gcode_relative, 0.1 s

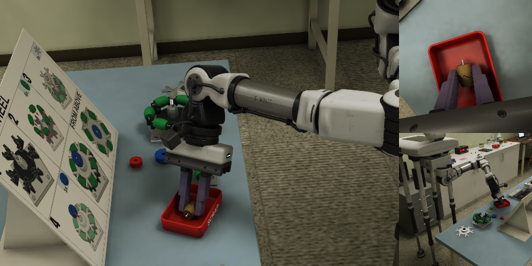R 670 201 23, 20 38 -90, 88 -47 -1, 21. Base. Camera 644 1114 810, 0 -82 -57, -100 4 -6

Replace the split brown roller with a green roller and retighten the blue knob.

G91 G1 X0.0 Y0.0 Z0.0 A0.0 B0.0 C0.0 S33.4
